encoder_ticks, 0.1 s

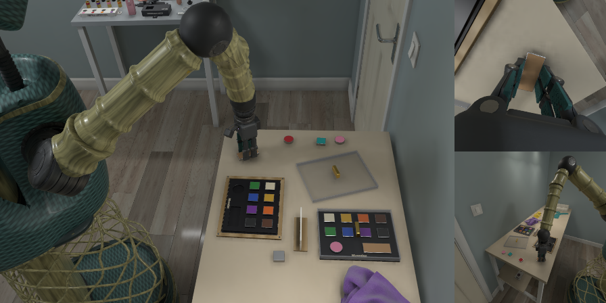R joints 132 16 22 116 -56 -32 63, 650 -142 27, 0 0 -100, 13 99 0, 31. Torso joints 578. Base. Camera 132 -1164 1136, 29 66 -69, 88 -47 -9
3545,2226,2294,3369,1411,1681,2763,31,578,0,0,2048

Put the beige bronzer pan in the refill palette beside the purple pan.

3566,2245,2297,3384,1410,1664,2729,27,578,0,0,2048
